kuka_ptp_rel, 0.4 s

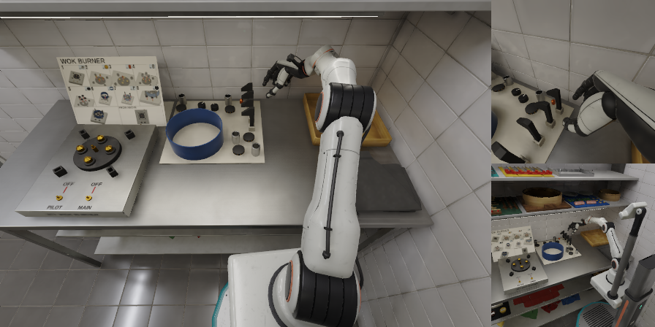R joints 17 52 57 39 59 -55, 873 -37 133, 3 54 -84, 99 7 7, 32, tips 21 37 177, 21 119 178, 9 62 105, -14 57 94, -30 56 85. Torso joints 512. Base. Camera 17 148 711, 60 -6 -80, -10 -100 0

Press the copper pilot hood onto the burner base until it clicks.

PTP_REL {A1 -11.61, A2 -13.20, A3 14.17, A4 -8.77, A5 -24.46, A6 9.78}
GRIP(25.8)
SET_thumb({thumb_x 0.2, thumb_y 1.8, thumb_z -0.2})
SET_index({index_x 0.0, index_y -10.1, index_z -0.3})
SET_middle({middle_x 0.0, middle_y -0.6, middle_z -0.1})
SET_ring({ring_x 0.1, ring_y 0.1, ring_z 0.3})
SET_little({little_x 1.1, little_y 0.1, little_z 0.0})
